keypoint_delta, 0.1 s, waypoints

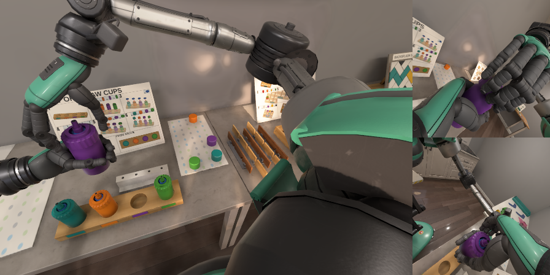R -243 220 242, -2 100 -2, -71 -3 -70, 67, tips 14 6 125, 21 87 125, 4 88 125, -12 88 121, -27 89 109. L -215 278 242, 99 5 -14, -14 -2 -99, 13, tips 15 -27 123, 21 -60 124, 4 -48 122, -13 -54 120, -28 -69 109. Base. Head -44 42. Camera 613, 1 68 73, 100 -1 0

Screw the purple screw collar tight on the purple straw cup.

R500500503467500524533500472t500500500i500500500m500500500r500500500l500500500 L502500511491500479493500453t502473492i499511497m500502499r501504499l501501500 B500500500 E505500
